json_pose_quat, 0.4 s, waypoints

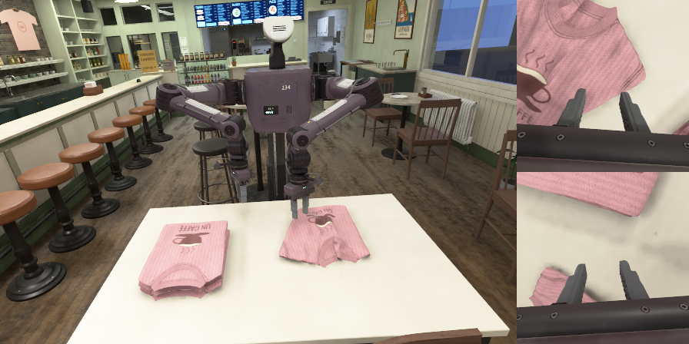R 416 -157 182, 14 1 -99, -90 -42 -13, 43. L 489 66 150, 12 1 -99, 66 -75 7, 44. Base. Camera 1416 6 752, -90 -8 -42, -6 100 -7
{"right": {"position": [0.416, -0.157, 0.182], "rotation": [0.041, -0.840, 0.537, -0.056], "gripper": 0.043}, "left": {"position": [0.489, 0.066, 0.150], "rotation": [0.015, 0.933, 0.356, 0.056], "gripper": 0.044}, "base": [0.000, 0.000, 0.000]}

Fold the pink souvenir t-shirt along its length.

{"right": {"position": [0.437, -0.191, 0.182], "rotation": [0.038, -0.890, 0.451, -0.061]}, "left": {"position": [0.539, 0.021, 0.107], "rotation": [0.004, 0.992, 0.121, 0.046]}}
